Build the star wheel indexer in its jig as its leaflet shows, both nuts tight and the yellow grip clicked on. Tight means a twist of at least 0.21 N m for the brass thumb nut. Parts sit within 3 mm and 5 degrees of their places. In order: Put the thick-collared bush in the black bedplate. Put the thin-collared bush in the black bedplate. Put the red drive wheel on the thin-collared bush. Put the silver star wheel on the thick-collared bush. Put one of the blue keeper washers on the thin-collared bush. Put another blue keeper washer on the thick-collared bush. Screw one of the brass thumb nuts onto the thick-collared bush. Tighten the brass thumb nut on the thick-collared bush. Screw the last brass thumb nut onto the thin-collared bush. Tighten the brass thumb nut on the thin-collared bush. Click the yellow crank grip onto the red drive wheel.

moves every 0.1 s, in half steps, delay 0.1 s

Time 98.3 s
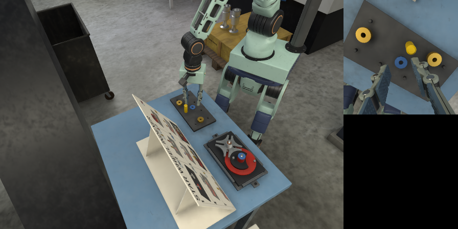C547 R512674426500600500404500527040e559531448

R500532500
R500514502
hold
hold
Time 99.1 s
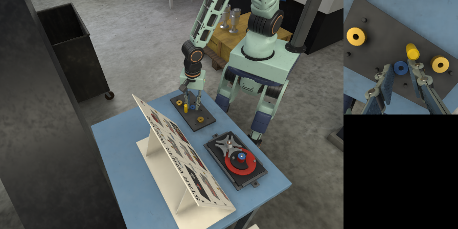C547 R512680426500600500404500528025e554535444

hold
hold
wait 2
R500482500
R500464500
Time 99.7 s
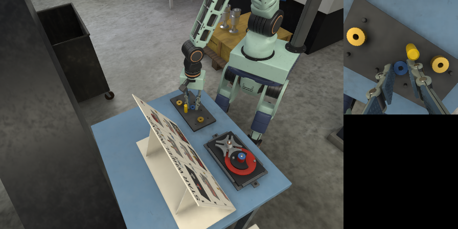C547 R512680426500600500404500528025e555534444

R502444500
R501434496
R512432477
R523436454
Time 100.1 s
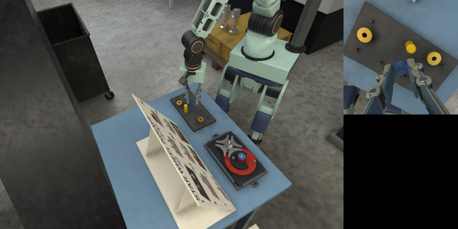C547 R512667425500600500404500528025e565529450

R537448431
R546458415
R548466406
R550472404
